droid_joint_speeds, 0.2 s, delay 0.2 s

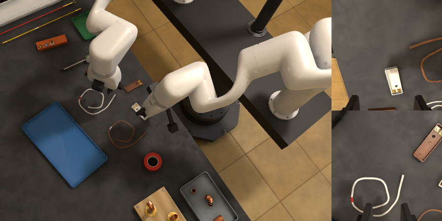R joints 19 37 7 74 -7 72 175, 641 -82 109, -2 -6 -100, -53 85 -3, 34. L joints 7 17 19 110 6 49 104, 552 74 101, 1 -20 -98, 99 -12 4, 64. Camera 926 374 1247, -32 -21 -92, -78 61 13

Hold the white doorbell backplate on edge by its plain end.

[0.67, 0.30, -1.15, -0.18, 0.94, 0.14, -0.11, 0.62, 0.01, 0.06, -0.01, 0.00, 0.13, -0.11, 0.20, 0.28]
